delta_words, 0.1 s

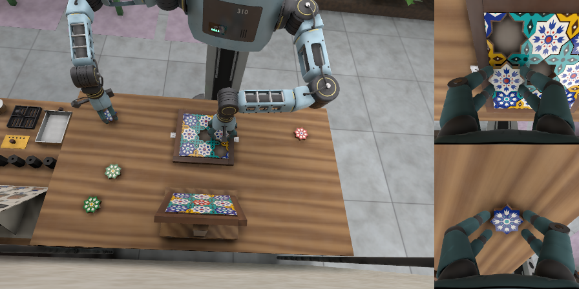R -371 868 523, 0 100 0, -49 0 87, 52, tips 19 -34 130, 19 34 131, -19 34 131, -19 -34 131. L 87 854 441, 0 100 0, -100 0 3, 39, tips 19 27 131, 19 -28 131, -19 -28 131, -19 27 131. Base. Camera 897, 7 91 42, 100 -8 0

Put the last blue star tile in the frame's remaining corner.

R down 10 tipaway 0 close 1t500502500i500498500m500498500r500502500 L down 4 close 15t500489497i500518495m500517495r500483495 B500500500
